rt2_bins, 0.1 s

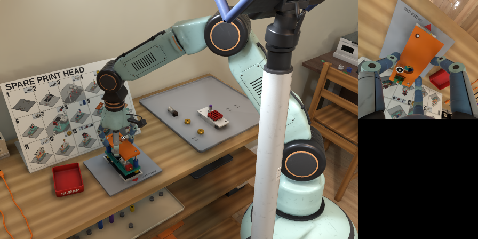R 419 301 107, 0 0 -100, -1 100 0, 66, tips 0 -50 148, 29 20 148, -32 19 148. Base. Camera -354 725 826, 61 -54 -57, -63 -77 6

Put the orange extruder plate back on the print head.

0 128 128 126 128 128 127 163 128 128 128 128 128 128 128 128 128 128 128 128
